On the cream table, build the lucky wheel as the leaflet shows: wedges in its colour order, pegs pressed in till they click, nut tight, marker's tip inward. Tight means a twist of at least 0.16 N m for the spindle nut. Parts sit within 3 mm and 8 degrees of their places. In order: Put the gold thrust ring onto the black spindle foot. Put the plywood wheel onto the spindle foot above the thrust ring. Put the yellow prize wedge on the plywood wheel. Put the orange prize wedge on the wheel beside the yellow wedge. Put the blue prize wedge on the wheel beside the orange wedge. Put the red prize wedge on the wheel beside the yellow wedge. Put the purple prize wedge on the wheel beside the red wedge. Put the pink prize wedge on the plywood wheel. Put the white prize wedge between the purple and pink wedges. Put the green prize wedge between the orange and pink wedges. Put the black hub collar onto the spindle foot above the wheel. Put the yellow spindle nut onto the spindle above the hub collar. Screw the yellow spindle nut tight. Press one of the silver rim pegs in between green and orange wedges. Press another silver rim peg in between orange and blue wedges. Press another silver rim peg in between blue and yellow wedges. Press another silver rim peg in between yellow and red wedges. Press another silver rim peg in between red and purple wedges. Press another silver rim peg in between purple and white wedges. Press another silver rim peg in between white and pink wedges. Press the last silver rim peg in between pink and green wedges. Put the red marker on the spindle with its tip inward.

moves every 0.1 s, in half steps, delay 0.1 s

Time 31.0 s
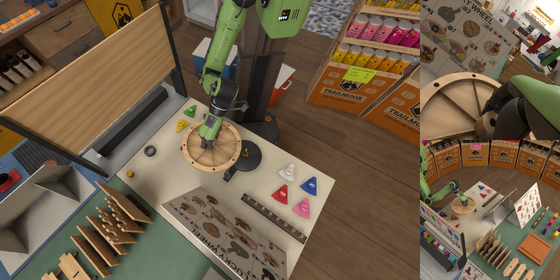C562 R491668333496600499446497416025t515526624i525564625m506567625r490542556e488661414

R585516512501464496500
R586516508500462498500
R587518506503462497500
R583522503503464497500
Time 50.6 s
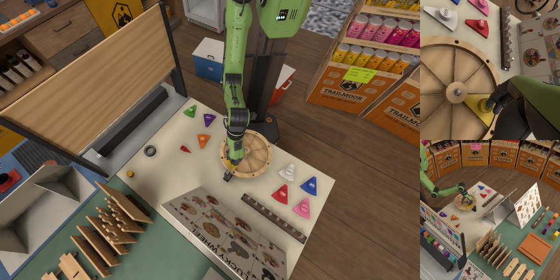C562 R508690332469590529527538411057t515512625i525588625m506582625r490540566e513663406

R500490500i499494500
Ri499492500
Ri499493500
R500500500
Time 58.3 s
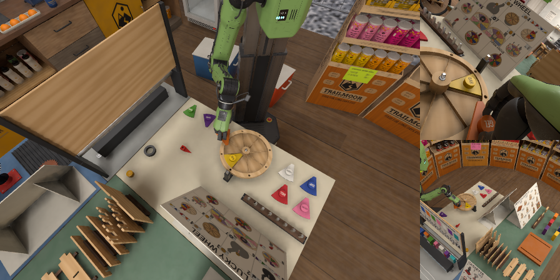C562 R504690354500600500470500405023t515527624i524564625m506565625r490542557e500671445

R560492492500476498500
R541498494500484498500
R525504497500490498500
R510506499
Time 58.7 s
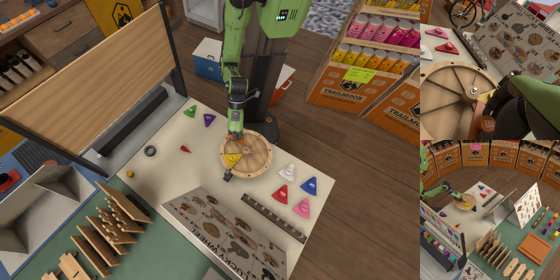C562 R517688353501600500487500401023t515527624i524564625m506565625r490542556e512673442

hold
hold
hold
R500506498500502498500
R501512494501504496500
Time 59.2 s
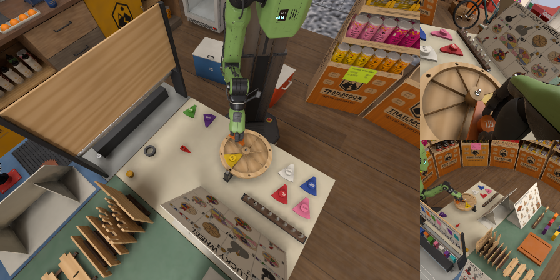C562 R518689352501600500489500401023t515527624i524564625m506565625r490542556e513673442

R501516492501504496500
R503520492
R503524494
R500522500i499492498r500501500
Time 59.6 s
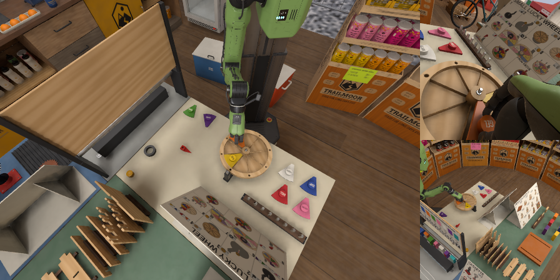C562 R518692351503600500487501401023t515527624i524564625m506565625r490542556e514673442

R498518502
R498514502
R500512502
R500512502
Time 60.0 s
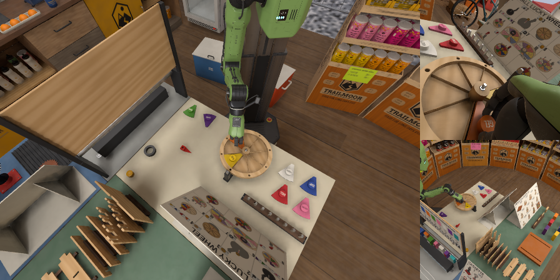C562 R518696351503600500487501401023t515527624i524564625m506565625r490543556e514673444

hold
R500502500
Rt502511498m500497500
hold
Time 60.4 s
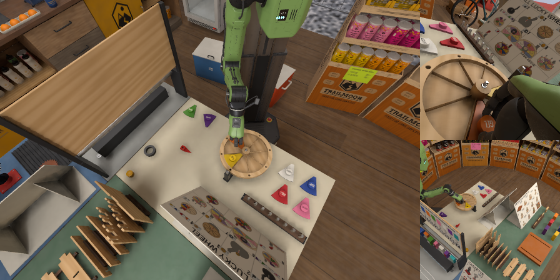C562 R518698351503600500487501401023t515526624i524564625m506565625r490543556e514673445

R498500500t502508498i499494498m500498499
R489500492499500504500t500503499i500498499m500499499
R480498485501500506500t500499500i500501500m500501500
R477498480501502504500m500501500
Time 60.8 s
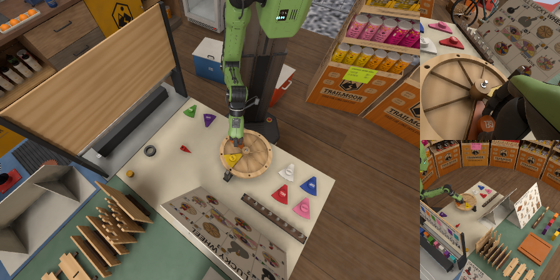C562 R517698351502600500487500401023t515525625i525563625m507565625r490543556e513673444

R479500481500506502500
R488498488
R497498495
hold
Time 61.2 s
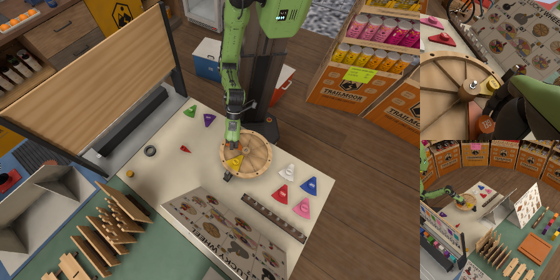C562 R513698347500600500485500401026t515524625i525565626m507566625r490543556e510672441

Rt501502499
Rt501498499i500504500m500504500
Rt501489499i500516499m500513500r500498504
R500496500t500484499i499518499m500515500r500499505
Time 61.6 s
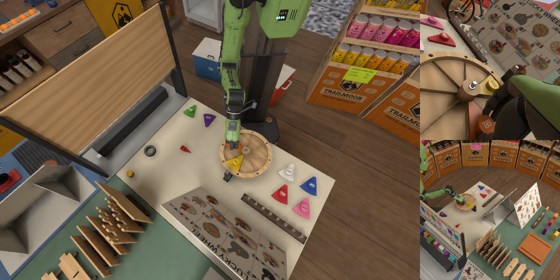C562 R513698347500600500484500401027t515524624i525566626m507567625r490543556e510672441

R500484500t500490500i499511500r500499505
R503472496t500497501r500499505
R514466474500496500500r500499505
R528466447498490500500i500499500
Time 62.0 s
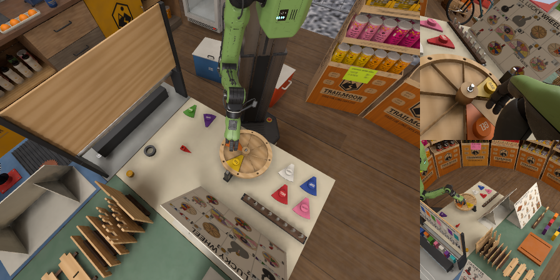C562 R513695347500600500484500401056t515511624i524582625m507581625r490541562e510672439

R539472429500486500500t500501500
R544478419500484500500
R547488416500482500500
R545500415500482500500
